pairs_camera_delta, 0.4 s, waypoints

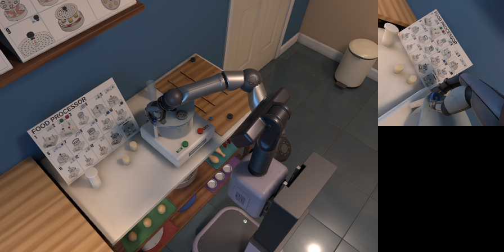R -148 -28 1325, 0 60 80, -88 -38 29, 14, tips 12 25 105, 20 51 106, 5 52 105, -8 36 47. Base. Camera 1257, 0 -61 -80

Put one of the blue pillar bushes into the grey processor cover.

position x=+0 y=+7 z=+9 grip=-14 thumb thumb_x=+2 thumb_y=+18 thumb_z=-6 index index_x=-2 index_y=-9 index_z=-3 middle middle_x=+1 middle_y=-7 middle_z=-3 ring ring_x=+0 ring_y=+0 ring_z=+0 | base forward=+0 left=+0 turn_left=+0.0
